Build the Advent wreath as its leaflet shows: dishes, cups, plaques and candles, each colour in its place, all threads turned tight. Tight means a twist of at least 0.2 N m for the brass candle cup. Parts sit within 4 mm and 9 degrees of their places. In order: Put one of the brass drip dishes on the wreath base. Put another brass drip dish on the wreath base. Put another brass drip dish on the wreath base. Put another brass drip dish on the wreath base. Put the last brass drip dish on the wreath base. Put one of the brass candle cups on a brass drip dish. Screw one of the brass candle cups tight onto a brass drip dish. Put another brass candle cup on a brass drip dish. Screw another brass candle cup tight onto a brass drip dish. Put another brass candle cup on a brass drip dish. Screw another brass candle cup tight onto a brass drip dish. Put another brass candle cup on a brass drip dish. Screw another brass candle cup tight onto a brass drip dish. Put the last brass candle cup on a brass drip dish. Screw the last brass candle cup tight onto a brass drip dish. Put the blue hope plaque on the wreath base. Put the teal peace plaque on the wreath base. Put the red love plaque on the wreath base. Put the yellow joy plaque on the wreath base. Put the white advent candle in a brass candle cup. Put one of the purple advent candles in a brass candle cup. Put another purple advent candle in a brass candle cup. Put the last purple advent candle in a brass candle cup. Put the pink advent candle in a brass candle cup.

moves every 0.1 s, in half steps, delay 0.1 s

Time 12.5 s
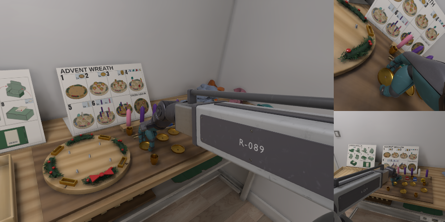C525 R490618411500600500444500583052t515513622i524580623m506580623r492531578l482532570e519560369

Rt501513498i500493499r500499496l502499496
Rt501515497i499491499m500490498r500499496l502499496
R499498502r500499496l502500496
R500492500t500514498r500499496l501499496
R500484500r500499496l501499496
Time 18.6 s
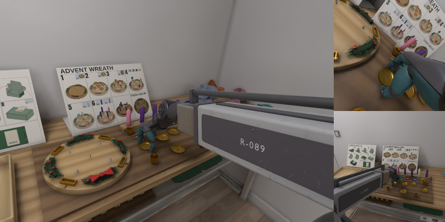C525 R490618410500600500436500577055t515513622i524584623m506582623r491531579l482532570e521560370

Rt500496500i500492500m500500499
Rt500499499i500504499m500498499
Rt501505499i499503500m500494499r500499497l500500499
Rt501513498i499499500m500492499r500499496l501499496
Rt501514498i499495500m500492499r500499496
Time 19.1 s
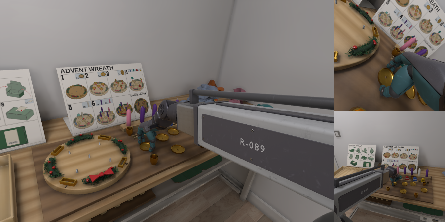C525 R490618410500600500436500577052t515514622i523582623m506579623r491531578l482532570e521560370

Rt500514498i500494500m500490498r500499496l502499496
Ri500495500m499488498r500499496l502500496
R499498502t500514498r500499496l501500496
R500492500r500499496l501499496
R500482500t500515497r500499496l500499496
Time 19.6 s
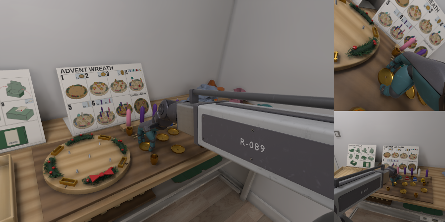C525 R490618410500600500436500577049t516514622i523579623m506578623r492530572l484531563e521559370

R500466500r500499496l500500496
R490452497r500499496
R472442485500498500500t499515497r500499496
R449444472499494502500
R423464458499492502500m501489497r500500497l500500499
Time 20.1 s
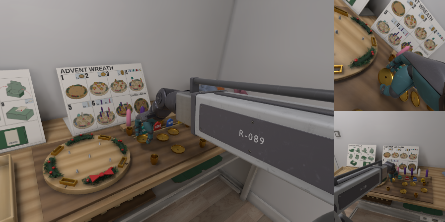C525 R486606408500600500436500576049t515515622i523579623m506578623r492528567l483531558e519551368

R404484447500490500500
R397492442500490500500
R399494443499490502500
R400496444499490502500r500501498
R404500447499490502500
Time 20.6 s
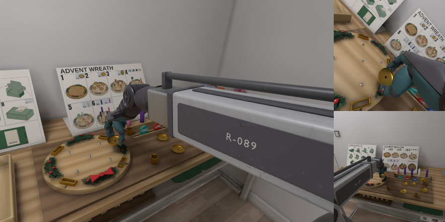C525 R460602393500600500429500571049t515515622i524579623m507578623r492528565l483531557e500546359

R419506453499492502500
R439514466499494502500
R463524480
R484526492
hold
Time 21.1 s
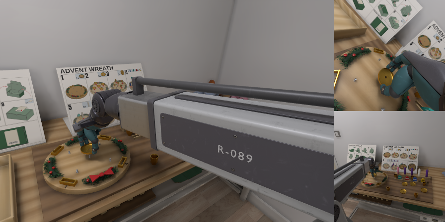C525 R443606383500600500425500567049t515515622i524579623m507578623r492529564l483531556e484549351

R501502503500498500500
hold
hold
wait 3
R502502501
R503504499
